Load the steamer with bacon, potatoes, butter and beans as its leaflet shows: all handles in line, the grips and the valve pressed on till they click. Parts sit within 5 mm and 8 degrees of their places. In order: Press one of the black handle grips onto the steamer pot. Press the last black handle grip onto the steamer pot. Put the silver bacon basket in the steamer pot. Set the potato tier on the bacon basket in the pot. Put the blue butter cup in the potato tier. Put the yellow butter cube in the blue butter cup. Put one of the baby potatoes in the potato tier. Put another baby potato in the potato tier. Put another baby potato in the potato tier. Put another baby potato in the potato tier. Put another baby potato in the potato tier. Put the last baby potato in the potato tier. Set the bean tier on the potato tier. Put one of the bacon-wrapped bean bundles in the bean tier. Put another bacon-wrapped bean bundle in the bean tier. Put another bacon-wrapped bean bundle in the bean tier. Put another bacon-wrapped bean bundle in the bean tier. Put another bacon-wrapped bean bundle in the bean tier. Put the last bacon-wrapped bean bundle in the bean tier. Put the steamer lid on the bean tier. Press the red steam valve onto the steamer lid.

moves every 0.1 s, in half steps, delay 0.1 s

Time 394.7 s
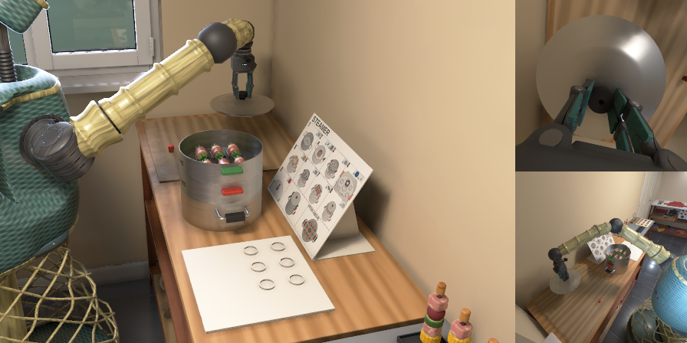C527 R493680771501600500402501478036e475604657

R489454398498512500500
R487456399498512500500e512460401
R489460398498512500500e511468399
R489462398498512502500e507470398
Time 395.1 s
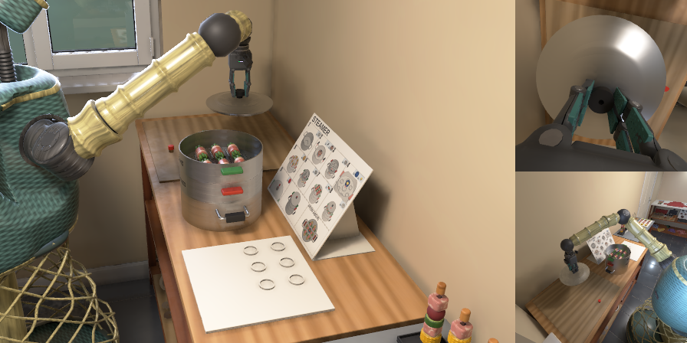C527 R490671749501600501401501487036e478593634

R488462396498512502500e503472397
R486462397498512500500e500476396
R488464394498512500500e498482396
R488466396498514500500e496486395
